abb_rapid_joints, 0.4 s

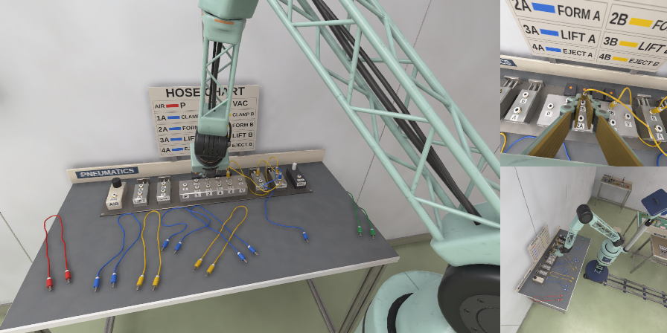R joints 59 47 123 41 -32 -10, 357 -762 106, -1 -65 -76, -100 2 0, 12. Torso joints 238. Base. Camera 434 107 721, -23 -80 -56, -97 25 5
MoveAbsJ [58.5,46.9,122.7,41.1,-32.4,-10.5], vmax, fine, tool0;
g_MoveTo 12.2;
Set_torso [237.6];
Set_base [0.0,0.0,0.0];

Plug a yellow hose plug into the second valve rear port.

MoveAbsJ [58.6,48.4,122.4,39.9,-33.3,-9.0], vmax, fine, tool0;
g_MoveTo 0.4;
Set_base [-0.1,0.0,0.0];
